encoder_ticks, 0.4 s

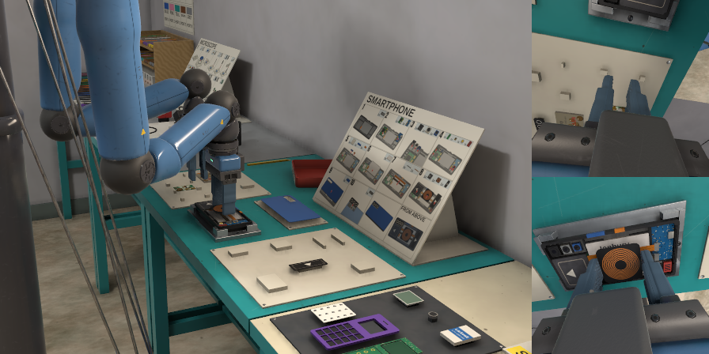R joints -36 -3 109 0 -106 36, 349 -17 46, 0 0 -100, 0 -100 0, 51. L joints -12 -11 121 0 -110 -78, 350 159 68, 0 0 -100, -100 0 0, 20. Torso joints 702. Base. Camera -170 -1396 585, 39 87 -31, 91 -41 0
1633,2015,3286,2048,845,2460,51,1913,1918,3425,2049,799,1158,20,702,0,0,2048

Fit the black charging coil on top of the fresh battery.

1635,2019,3274,2051,845,2459,50,1913,1918,3425,2049,799,1158,20,702,0,0,2048
